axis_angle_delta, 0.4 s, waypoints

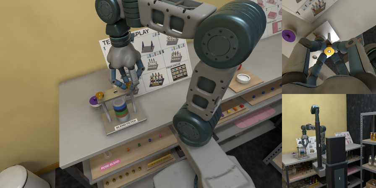R 421 201 183, -1 0 -100, -94 -33 0, 26, tips 0 -23 156, 23 0 156, 0 23 156, -22 0 156. Base. Camera -35 208 553, 72 -7 -69, -20 -97 -11

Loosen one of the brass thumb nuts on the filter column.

position: 0.1 0.0 0.0; rotation: -0.01 0.03 -1.00 1.1; gripper: 3.3; thumb: 0.0 -0.3 0.1; index: 0.3 0.0 0.0; middle: 0.0 0.4 0.0; ring: -0.4 0.0 0.0
base: 0.0 0.0 0.0
